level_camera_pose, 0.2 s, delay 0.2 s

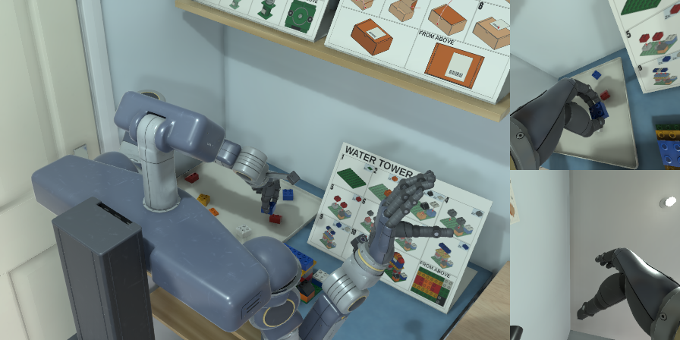R 317 699 882, 91 -42 -8, -40 -90 16, 96, tips 15 -12 123, 21 106 124, 4 106 125, -13 107 122, -28 104 102. L 42 1090 1376, 0 100 0, -31 0 -95, 25, tips 15 -28 124, 24 -68 125, 6 -68 125, -10 -42 56, -22 -42 51. Base. Camera 1229, 0 58 82, 100 -1 0
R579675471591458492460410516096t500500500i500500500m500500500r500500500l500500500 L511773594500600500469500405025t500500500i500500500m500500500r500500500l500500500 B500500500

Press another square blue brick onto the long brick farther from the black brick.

L518772572500600500446500416011t504466485i498518494m499517493l501501501
